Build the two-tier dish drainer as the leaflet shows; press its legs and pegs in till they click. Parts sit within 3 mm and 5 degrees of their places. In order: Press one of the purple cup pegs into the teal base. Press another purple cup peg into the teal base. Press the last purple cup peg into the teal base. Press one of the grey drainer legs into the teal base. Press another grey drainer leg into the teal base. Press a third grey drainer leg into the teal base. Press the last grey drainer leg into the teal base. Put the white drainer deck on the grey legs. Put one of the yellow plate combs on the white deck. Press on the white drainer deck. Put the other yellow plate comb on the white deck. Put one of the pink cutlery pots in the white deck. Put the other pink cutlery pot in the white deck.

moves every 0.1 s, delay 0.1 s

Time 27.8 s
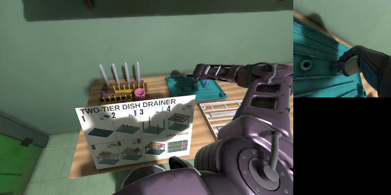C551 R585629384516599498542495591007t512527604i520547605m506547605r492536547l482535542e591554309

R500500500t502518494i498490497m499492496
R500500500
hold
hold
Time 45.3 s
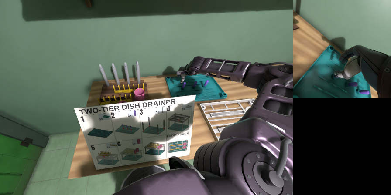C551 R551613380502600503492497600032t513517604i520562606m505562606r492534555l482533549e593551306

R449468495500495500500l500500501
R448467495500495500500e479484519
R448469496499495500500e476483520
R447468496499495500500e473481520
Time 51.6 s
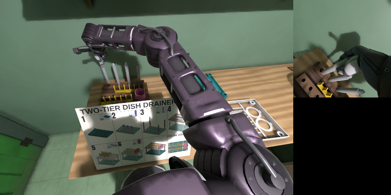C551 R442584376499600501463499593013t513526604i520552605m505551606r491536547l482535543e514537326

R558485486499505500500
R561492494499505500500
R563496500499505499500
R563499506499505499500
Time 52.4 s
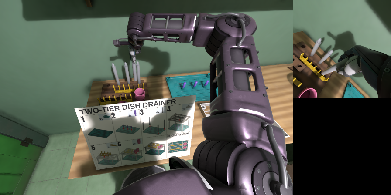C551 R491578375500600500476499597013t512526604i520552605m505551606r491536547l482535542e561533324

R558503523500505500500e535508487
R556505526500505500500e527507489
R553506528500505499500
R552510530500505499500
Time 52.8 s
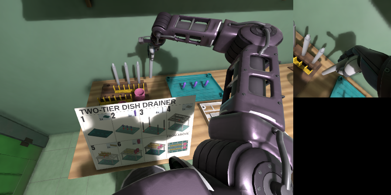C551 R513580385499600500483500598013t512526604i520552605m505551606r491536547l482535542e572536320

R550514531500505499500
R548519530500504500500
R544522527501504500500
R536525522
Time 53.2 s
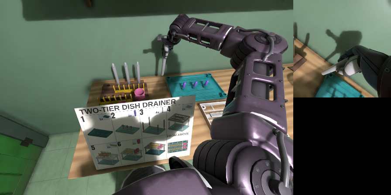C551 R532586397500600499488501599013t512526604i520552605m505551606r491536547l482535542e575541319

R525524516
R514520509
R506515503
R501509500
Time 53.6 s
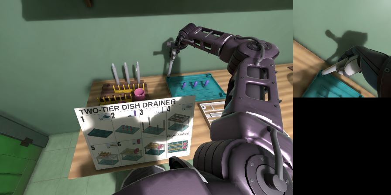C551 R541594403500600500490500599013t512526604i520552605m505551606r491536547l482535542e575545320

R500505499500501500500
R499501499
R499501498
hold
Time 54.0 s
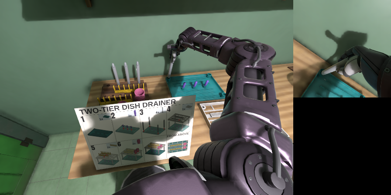C551 R542597403500600500491500600013t512526604i520552605m505551606r491536547l482535542e575546320

hold
hold
hold
R499501499501500500500
R499503500
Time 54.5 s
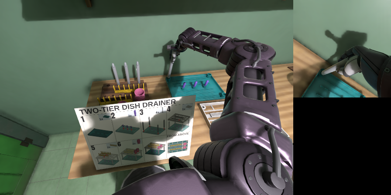C551 R542597403500600500491500600013t512526604i520552605m505551606r491536547l482535542e575546320

R499505500501500500500
R499505499
R499505498
R500505498
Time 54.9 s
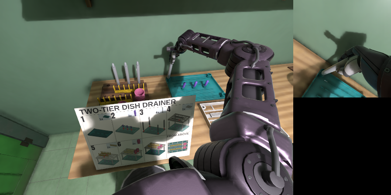C551 R542600404500600501491499600013t512526604i520552605m505551606r491536547l482535542e575547320

R500505499
R500505499
R499506499
R499506498
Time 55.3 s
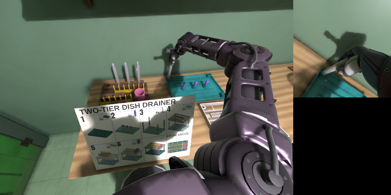C551 R542602404500600501491499600013t512526604i520552605m505551606r491536547l482535542e575547320

R499505498t502514496m500492496
R499505498
R500505499
R500505499
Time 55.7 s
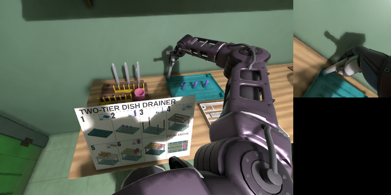C551 R542605403500600501491499600013t513525604i520552605m505550605r491536547l482535542e575548320

R499504499
R499505498
R500507499
R501508499
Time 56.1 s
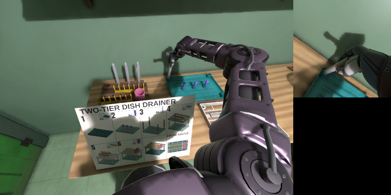C551 R542605404499600501491498600013t513525604i520551605m505550605r491536547l482535542e574549321

R501509499
R500511500
R500512500
R500513500
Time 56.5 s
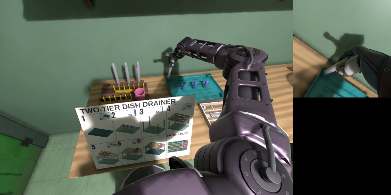C551 R542606405499600502491498600013t513525604i520551605m505550604r491536547l482535542e574550322

R500501501500500500500
R500500500
hold
hold
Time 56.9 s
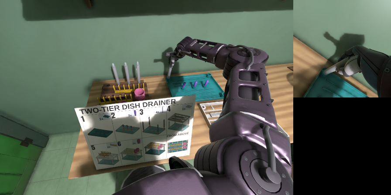C551 R542606404499600502491498600013t513525604i520551605m505550605r491536547l482535542e574550321

hold
hold
R499499498499500499500
R499497498
hold
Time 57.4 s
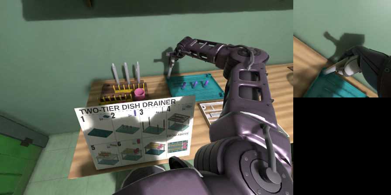C551 R542606404500600501491499600013t513526604i520552605m505550605r491536547l482535542e575549321

R499497499
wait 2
Rt500511497i499495499m500495498
Rt500504499i500498499m500498499
Rt500499500i500501500m500501500
Rt500497500i500503500m500503500
Rt500496500i500505500m500505500
hold
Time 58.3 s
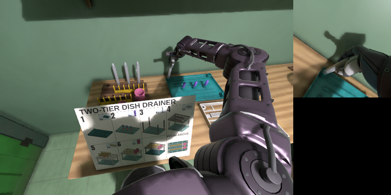C551 R542605404500600501491499600018t513523605i520554605m505553605r491536547l482535542e574549321

Rm500504500r500500501l500500501
Rr500498505l501497503
R500499498t500496500i500505500m500506500r500499504l500499503
R500494498r501498504l501499505
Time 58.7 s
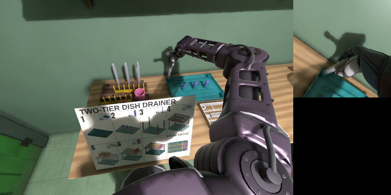C551 R542605404500600501491499600024t513520605i520557605m505557605r491535548l482535544e574549321

R499486498r500500504l500499504
R499476498t500499500m500501500r500500504
R499468498l500500501
R498463498l501500501
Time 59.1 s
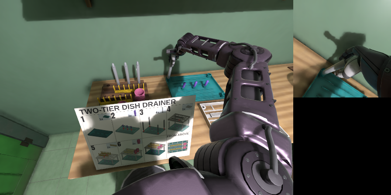C551 R542601404500600501491499600032t513517605i520562605m505562605r492534554l482533549e575548320

R495462498r500500501
R486464496
R474466493500499500500
R461470489500498500500
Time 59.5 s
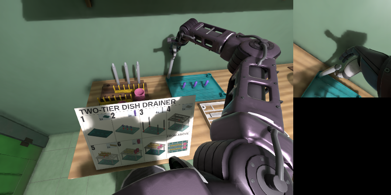C551 R539585403500600501491499600032t513517605i520562605m505562605r492534555l482533550e574541320

R451474486500498500500
R445481484500498500500e479486508
R443487484499497500500e475486509
R442492484499497500500
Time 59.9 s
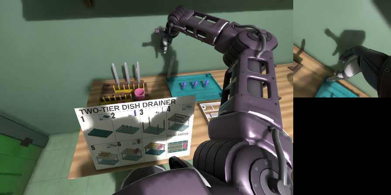C551 R520576398500600501488499599032t513517605i520562605m505562605r492534555l482533550e566536323

R441494485500497500500
R441495486500498500500
R441494486500498500500
R441496486500497500500
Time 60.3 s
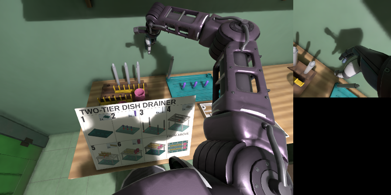C551 R501575393500600501485499599032t513517605i520562605m505562605r492534555l482533550e557534326

R441498486500497500500
R442501486500497500500
R442505485
R445510486500498500500
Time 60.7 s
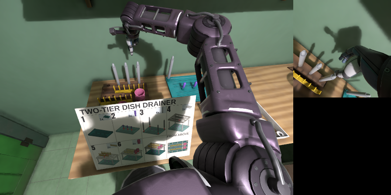C551 R478574388500600500481500598032t513517605i520562605m505562605r492534555l482533550e540532328

R448513487500498500500
R459516489
R470518491
R483517494
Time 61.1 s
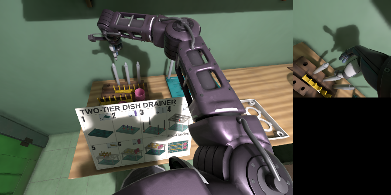C551 R458579384500600500479500598032t513517605i520562605m505562605r492534555l482533550e524535328

R492513497
R498507499
hold
hold
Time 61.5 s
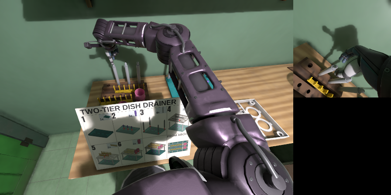C551 R454585383500600500479500598032t513517605i520562605m505562605r492534555l482533550e520538328

R499499498
hold
R499502498
R500506499
R500513499
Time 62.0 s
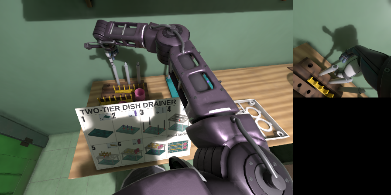C551 R454585383500600500479500598032t513517605i520562605m505562605r492534555l482533550e520538328

R499519499
R499525499
R499529499
R499529499
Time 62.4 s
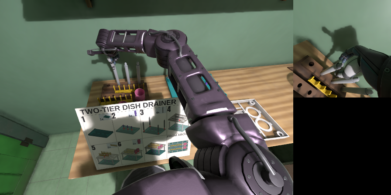C551 R454595383500600500479500598032t513517605i520562605m505562605r492534555l482533550e519543329

R499527499
R500521498t500506500i500495500m500495500
R500514498
R500508498t500506500i500495500m500495500
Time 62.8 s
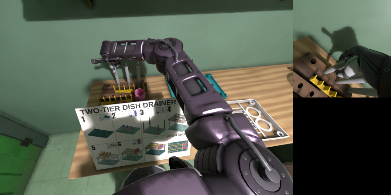C551 R454603383500600500479500598027t513520605i520559605m505559605r492534555l482533550e519547329

Rt500505500i500495500m500495500
R499501499t500504500i500495500m500495500
Rt500505500i500495500m500495500
Rt500501500i500495500m500495500
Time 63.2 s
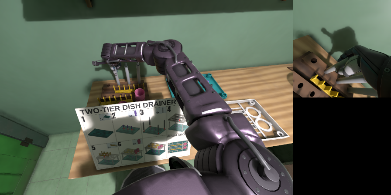C551 R454605383500600500479500598016t513525605i520553605m505553605r492534555l482533550e519548329

Rt500503499i499499500m500499500
Rt501510497i499497499m500497498r500500499l500500499
Rt501516495i499495498m500495497r500500497l500500498
Rt501517494i499493497m500493496
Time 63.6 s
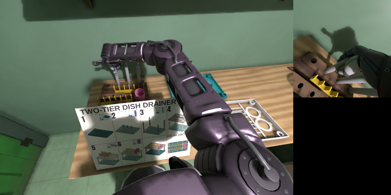C551 R454605383500600500479500598014t513526605i520552606m505552605r492534555l482533549e518548329

Rt501516495i499492497l501500498
R500493499r500500498l501501498
R500486499m499492497r500500498
R500474499r500500498l500500498e501484499
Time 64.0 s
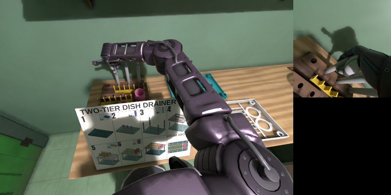C551 R454604383500600500479500598013t513527604i521552605m506552605r492534552l483533547e519548329

R500466497e503479498
R504458494500499500500r500500498l500500498
R511456490
R524460483
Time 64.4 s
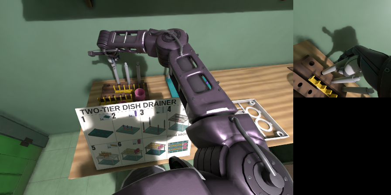C551 R456588381500600500478500598012t513527604i521552605m505552605r492534549l482533544e523538329

R535469476500499500500t502515495m500493497r500501498l500501499
R546480472
R552489473e558483493
R556495477499499499500e559486489
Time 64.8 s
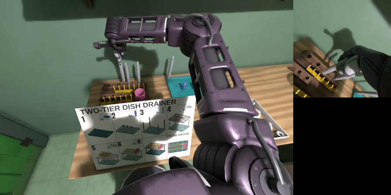C551 R471579372499600501477499597012t513527604i521552605m505552605r492535548l482534543e542530328

R559497481499498499500e560492486
R559497484e560501484
R560496485e560506480
R560496483499499500500e558510476
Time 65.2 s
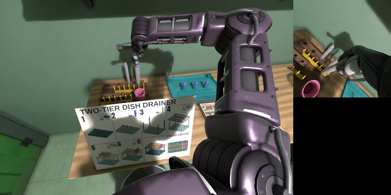C551 R491578367500600501476499597012t513527604i521552605m505552605r492535548l482534543e559529324

R560499482
R559506482500498499500
R558512483
R555519485499499499500
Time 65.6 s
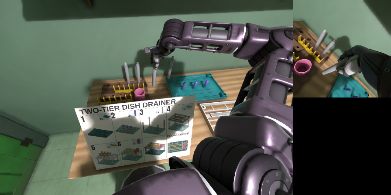C551 R514579361500600501474499596012t513527604i521552605m505552605r492535548l482534543e581534314

R554523486499499500500
R551526487
R549526489500499499500
R541523491500499499500
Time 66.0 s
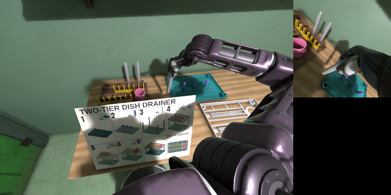C551 R535588356499600500473500596012t513527604i521552605m505552605r492535548l482534543e598547299

R532520493
R521515495
R512511497
R505507499
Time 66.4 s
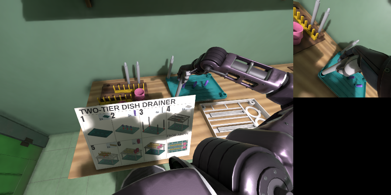C551 R547595353500600500472500596012t513527604i521552605m505552605r492535548l482534543e605556288

hold
R499502500
hold
R498501499
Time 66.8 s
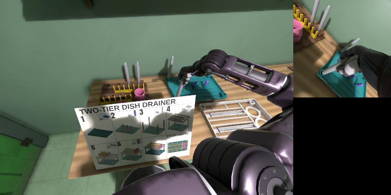C551 R548597353500600500472500596012t513527604i521552605m505552605r492535548l482534543e606556286

hold
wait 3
Rt501515495i498491497m500493498r500501499l500501499
R499500501
hold
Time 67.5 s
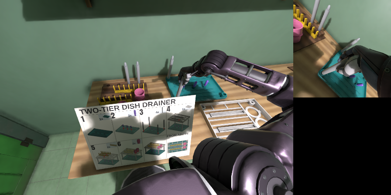C551 R548597353500600500472500596013t513527604i521552605m505552605r492535547l482535543e606556286

hold
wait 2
R498501500
R498504500501500500500
R498506500
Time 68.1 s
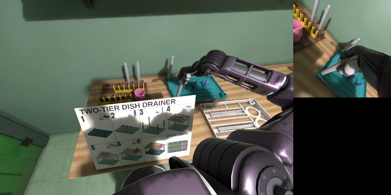C551 R548597354500600500472500596013t513527604i521552605m505552606r492535547l482535542e606556287

R499506499
R499506499
R499506499
R499507499
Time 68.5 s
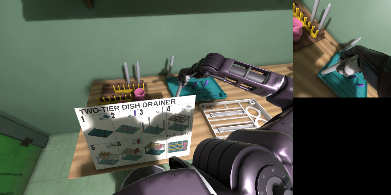C551 R548600354500600501472499596012t512527604i520552605m505552605r492535547l482535542e606556287

R499509500
R500511500
R500513500499500499500
R499500501500500500500i498493498m500493497r499501500
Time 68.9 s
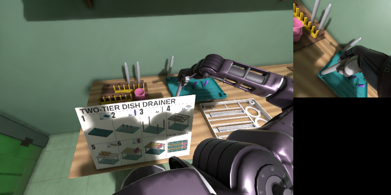C551 R548600354500600502472498596012t512527604i520551605m505551605r492535547l482535542e606556287

R499497502500500500500
hold
hold
hold
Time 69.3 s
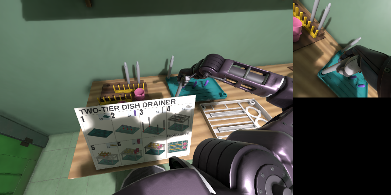C551 R548600354500600502472498596012t512527604i520552605m505551605r491536547l482535542e606556286

hold
R499497499499500499500
R499496499
R499496499
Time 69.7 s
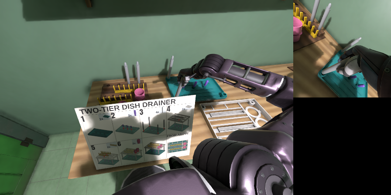C551 R548600354500600502472499596012t512527604i520552605m505551605r491536547l482535542e606556286

hold
hold
hold
R499498499
R499497499
